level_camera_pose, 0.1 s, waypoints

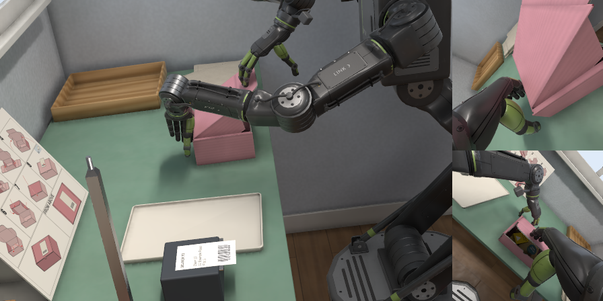R 30 637 1617, 1 100 0, -98 1 -19, 96, tips 15 -21 118, 21 115 119, 4 115 120, -12 116 116, -28 112 96. L -207 768 1555, -11 99 -1, 3 -1 -100, 68, tips 15 -6 124, 21 -89 125, 4 -89 125, -12 -89 121, -27 -91 109. Base. Camera 1598, -6 46 89, 99 14 0
R507659654501600500402501481096t500500500i500500500m500500500r500500500l500500500 L448692639489599499503499400068t500500500i500500500m500500500r500500500l500500500 B500500500

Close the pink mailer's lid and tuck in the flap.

R513671654501600500402501481096t500499500i500499501l500500501 B501500500
